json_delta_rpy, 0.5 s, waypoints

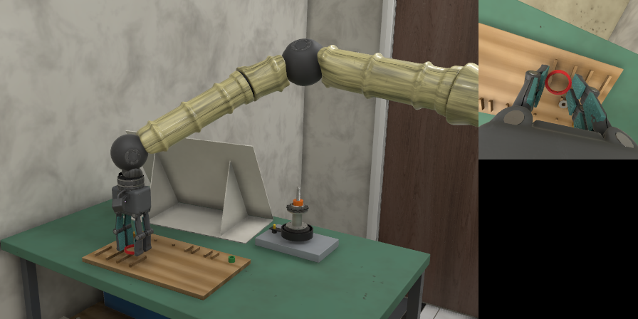R 913 -363 58, 0 0 -100, 88 -47 0, 44. Base. Camera 602 862 614, 4 -96 -27, -100 -4 0

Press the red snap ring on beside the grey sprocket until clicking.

{"arm": {"position": {"x": -171.0, "y": -20.0, "z": 65.9}, "rotation": {"roll": 0.0, "pitch": 0.1, "yaw": 0.0}, "grip": 0.34}}
